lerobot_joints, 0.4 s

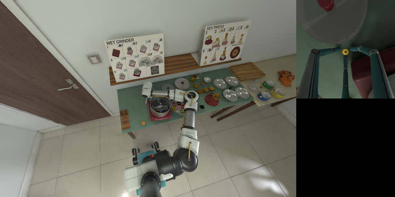R joints 96 36 -105 98 85 -75 -147, 645 -151 16, 6 -1 -100, -86 -51 -5, 35, tips 0 -24 200, 20 12 199, -21 12 200. Torso joints 287. Base. Camera 120 -23 1014, 48 -12 -87, -25 -97 0
{"j1.pos": 96.1, "j2.pos": 36.2, "j3.pos": -104.7, "j4.pos": 98.5, "j5.pos": 84.8, "j6.pos": -75.1, "j7.pos": -147.1, "grip.pos": 20, "thumb_x.pos": 0.0, "thumb_y.pos": -24.0, "thumb_z.pos": 199.6, "index_x.pos": 20.5, "index_y.pos": 11.9, "index_z.pos": 199.4, "middle_x.pos": -20.7, "middle_y.pos": 11.8, "middle_z.pos": 199.8, "t1.pos": 286.6, "forward.pos": 0.0, "left.pos": 0.0, "turn_left.pos": 0.0}

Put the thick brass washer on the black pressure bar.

{"j1.pos": 95.6, "j2.pos": 35.8, "j3.pos": -104.4, "j4.pos": 96.9, "j5.pos": 86.1, "j6.pos": -75.2, "j7.pos": -148.5, "grip.pos": 21, "thumb_x.pos": 0.0, "thumb_y.pos": -23.9, "thumb_z.pos": 199.7, "index_x.pos": 20.8, "index_y.pos": 12.1, "index_z.pos": 199.5, "middle_x.pos": -21.0, "middle_y.pos": 12.1, "middle_z.pos": 199.9, "t1.pos": 286.6, "forward.pos": 0.0, "left.pos": -0.1, "turn_left.pos": 0.0}
